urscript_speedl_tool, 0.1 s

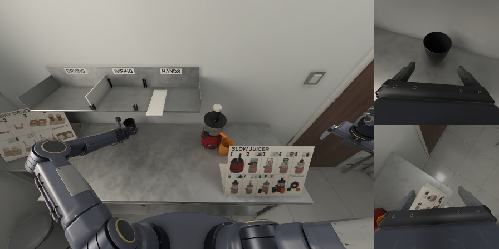R 644 474 334, 29 93 21, 59 0 -81, 110. L -415 722 639, -15 66 74, 98 0 20, 110. Base. Head 0 46. Camera 1603, 0 72 69, 100 0 0

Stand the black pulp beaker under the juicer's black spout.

speedl(in_tool([0.000, 0.000, 0.000, 0.00, 0.00, 0.00]), a=5) # right
rq_move(0) # right
speedl(in_tool([0.049, -0.011, 0.076, 0.05, -0.14, -0.01]), a=5) # left
rq_move(0) # left
set_base([0.000, 0.000, 0.00])
set_head([0.00, 0.00])
